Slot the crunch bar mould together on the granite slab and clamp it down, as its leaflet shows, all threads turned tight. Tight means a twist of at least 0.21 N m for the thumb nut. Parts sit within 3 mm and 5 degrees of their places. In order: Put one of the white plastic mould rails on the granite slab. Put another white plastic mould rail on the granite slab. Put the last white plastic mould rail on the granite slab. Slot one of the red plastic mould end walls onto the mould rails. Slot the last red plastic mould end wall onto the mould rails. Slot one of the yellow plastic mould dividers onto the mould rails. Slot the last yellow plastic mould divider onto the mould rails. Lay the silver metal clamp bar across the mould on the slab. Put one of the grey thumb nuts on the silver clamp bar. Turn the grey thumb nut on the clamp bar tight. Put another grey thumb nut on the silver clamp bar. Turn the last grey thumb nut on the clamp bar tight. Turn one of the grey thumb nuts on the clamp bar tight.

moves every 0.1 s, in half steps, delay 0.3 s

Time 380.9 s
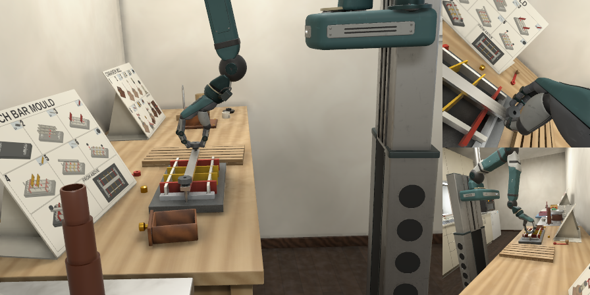C515 R483584562499600500401499515024t516527624i524565625m506567624e505443563

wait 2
R500502500
R500504500
R500504500
R499504502
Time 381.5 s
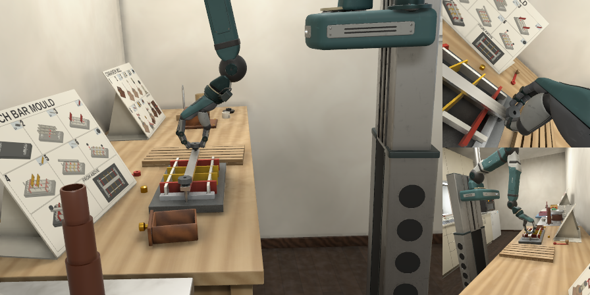C515 R483584562499600500401499515024t515527624i524565625m507567625e505444563

hold
hold
R500502500
hold
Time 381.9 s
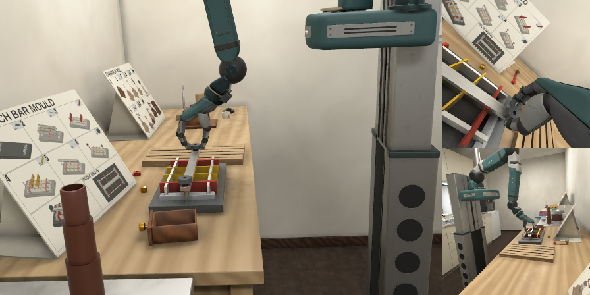C515 R483585562499600500401499515024t515527624i524565625m507567625e505445563

hold
Rt501507499i499497500m500496499
Rt500499500i500499500m500499500
Rt500498500i500502500m500502500
Rt500496500i500504500m500504500
R502500501t500494500i500508500m500507500
Ri500507500m500506500
R500498503m500503500
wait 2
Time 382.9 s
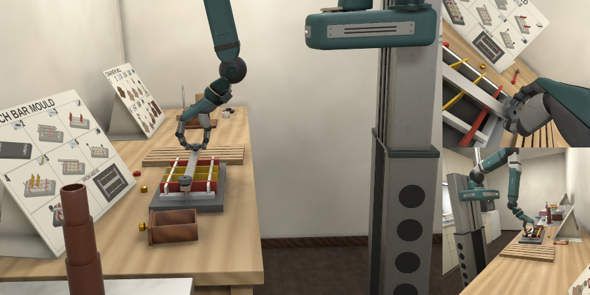C515 R483585562499600500401499515030t515523624i524568625m507570625e505445563

R500500500498500499500
hold
R499500502500500500500
hold
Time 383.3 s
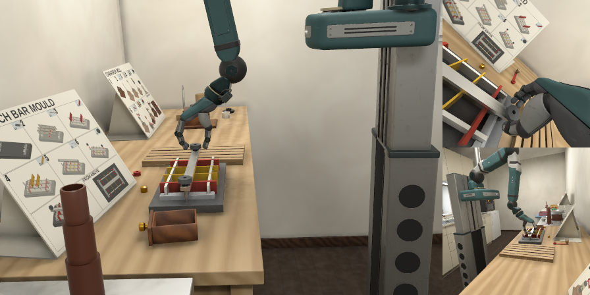C515 R483585563500600500401500515040t515519624i524574625m507574625e505445563

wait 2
R502500473500494500500
R507500453500488500500
R512500471
R516500500500502500500
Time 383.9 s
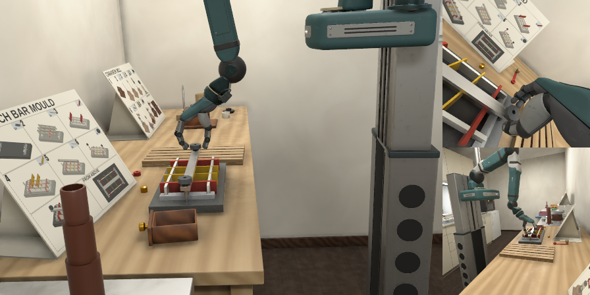C515 R483585563500600500401500515040t515519624i524574625m507574625e505444563

R510500519498506499500
R502500525500506500500m499499500
R503500530500508500500
R506500532500510500500m498496500
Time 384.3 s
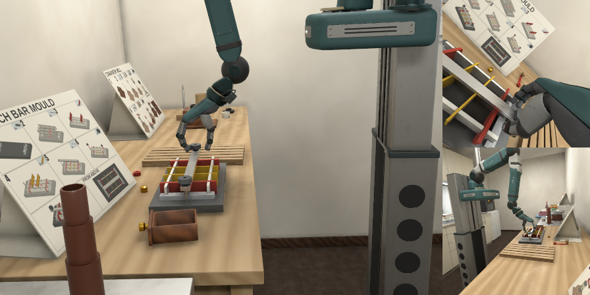C515 R485585557500600500401500511040t515519624i524574625m507575625e504445559

R510500530500508500500m499495499
R515500529500508500500
R517500526500508500500i498496500m500499500
R514500523500506497500i498494500m501501500
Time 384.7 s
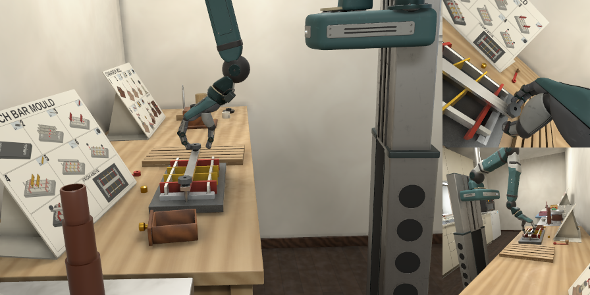C515 R486585563500600500401500516042t515519624i525576625m506576626e505445564

R474502517i498493500
R434502509500498500500i499494499
R451500492500496500500i500499500
R492498479500494500500i501502500
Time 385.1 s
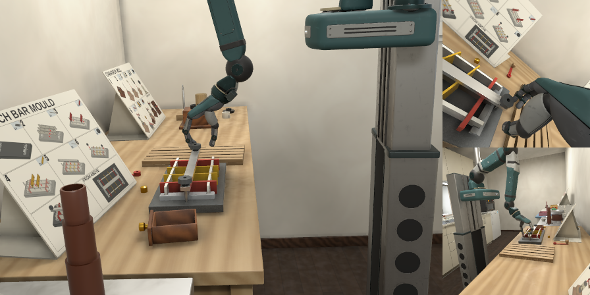C515 R488585568499600500402500521042t515519624i524578626m506573625e506445568

R508498473502492501500
R505498470502492501500t504501500
R495500469500492500500t505502500
R487500470500494500500t506503500
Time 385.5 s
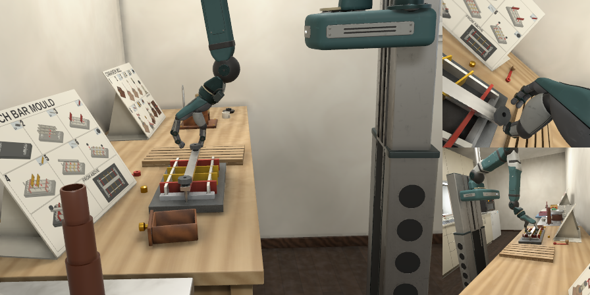C515 R480585567501600500402501519039t512519624i523573625m507574625e505444566

R480500474499494502500t506505500
R486498477499494502500t504506500
R527500476500494500500t502507500
R567500479t499502500
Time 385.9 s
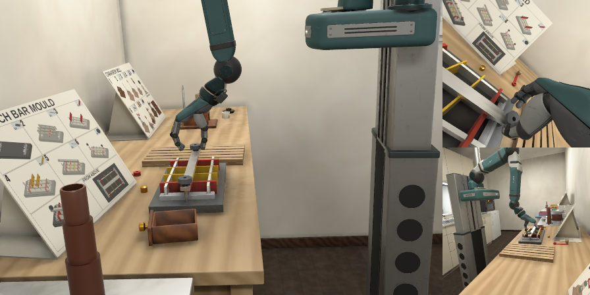C515 R480585561501600500401501513044t514515624i524574625m507574625e505444561

R549500495500500500500t498499500
R508500515500504500500
R492502525500508500500t498498500
R495500530500508500500t499499500m498498500
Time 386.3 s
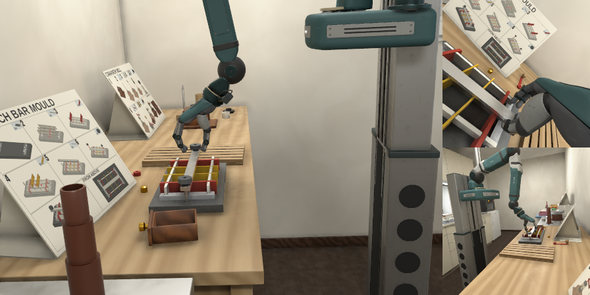C515 R485585556500600500400500509038t518521624i524574625m507574625e504445558

R502500531500510500500
R506500532500510500500
R509500532500508500500m499495499
R513500530500508500500
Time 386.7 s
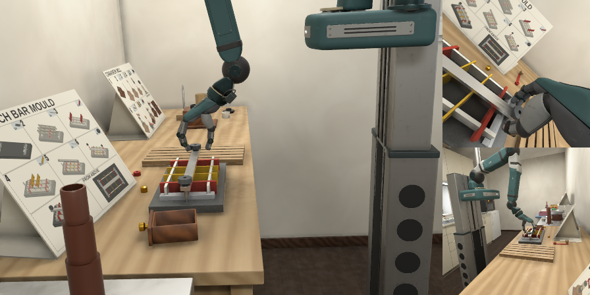C515 R485585559500600500401500512041t516520624i524574625m508577625e504445561

R519502527498508499500i499495500m500499500
R514502523500508497500m501501500
R473502516500502500500i499493499
R432500507500498500500i499494499
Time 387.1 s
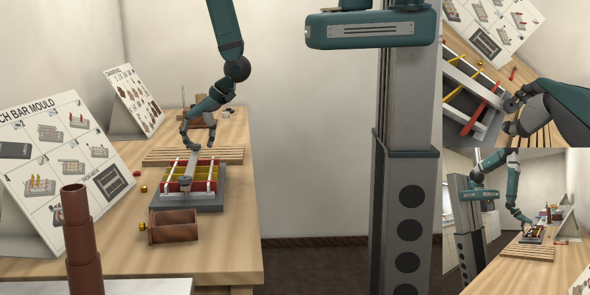C515 R487585566499600500402499519042t515519624i525579626m506573625e505445566

R451500492500494500500i500499500
R493498481500494500500i500502500
R508498473500492500500
R505500470500492500500t504501500
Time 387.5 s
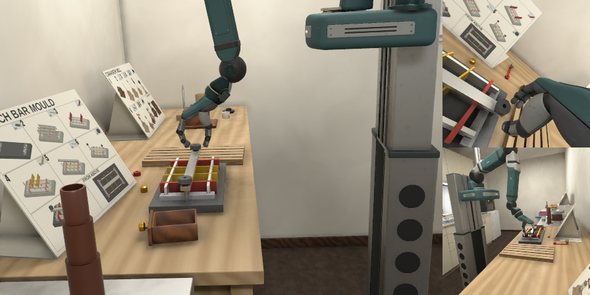C515 R481585569500600500402500521039t515519624i524572625m507574625e506445568

R495500469500492500500t505502500
R488500471500492500500t506503500
R481500476499494502500t506505500
R486500477499494502500t504507499
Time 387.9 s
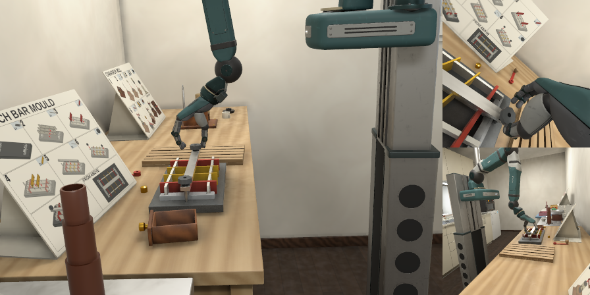C515 R481585564500600500401500516043t511517624i524574625m507574625e505444564

R527500476500494500500
R565500477t499502500
R549500495t498499500
R508500515500506500500
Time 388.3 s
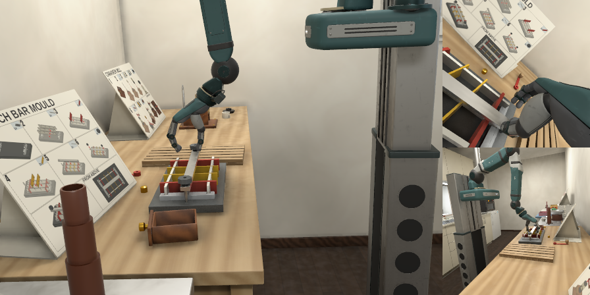C515 R478585559500600500401500511042t517517625i524574625m507574625e504444559

R492500525500508500500t498498500
R495500530500508500500
R502500531500508500500m498497500
R506500532500510500500
